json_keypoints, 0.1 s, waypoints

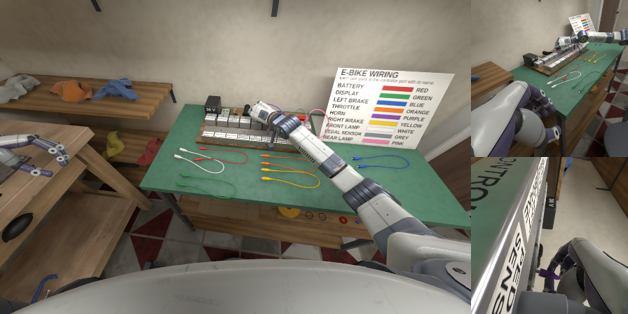R 744 -143 76, 87 -15 -48, 30 92 26, 0, tips 16 35 106, 19 55 108, 7 45 63, -10 44 56, -22 42 51. L 389 478 184, -25 -49 -84, -75 64 -15, 24, tips 15 -28 124, 21 -66 125, 4 -66 125, -12 -67 122, -27 -69 109. Base. Camera 123 -4 538, 61 -3 -79, -5 -100 0
{"right": {"points": [640.5, -125.9, 133.8, 741.3, -152.8, 73.6, 747.4, -134.0, 78.9], "thumb": [15.9, 34.5, 106.2], "index": [18.6, 55.2, 108.1], "middle": [6.6, 44.8, 62.7], "ring": [-10.3, 43.6, 56.0], "little": [-22.1, 41.7, 50.6]}, "left": {"points": [419.1, 536.8, 284.1, 373.0, 492.3, 180.3, 405.8, 464.1, 187.0], "thumb": [15.1, -27.5, 124.4], "index": [21.0, -66.1, 125.4], "middle": [4.1, -66.5, 125.0], "ring": [-12.4, -67.2, 121.7], "little": [-27.4, -68.8, 109.3]}, "base": [0.0, 0.0, 0.000]}

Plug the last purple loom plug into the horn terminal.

{"right": {"points": [633.6, -120.7, 119.9, 734.3, -147.4, 59.6, 740.3, -129.0, 64.8], "thumb": [21.7, 55.2, 93.4], "index": [23.2, 37.1, 95.1], "middle": [6.6, 44.9, 62.7], "ring": [-9.9, 42.4, 56.1], "little": [-21.3, 40.9, 51.4]}, "left": {"points": [419.8, 536.0, 284.0, 374.2, 491.8, 179.9, 406.9, 464.1, 186.3], "thumb": [15.2, -27.5, 124.4], "index": [21.0, -66.4, 124.7], "middle": [4.1, -65.8, 125.5], "ring": [-12.4, -67.1, 121.7], "little": [-27.3, -68.6, 109.3]}, "base": [0.0, 0.1, 0.000]}
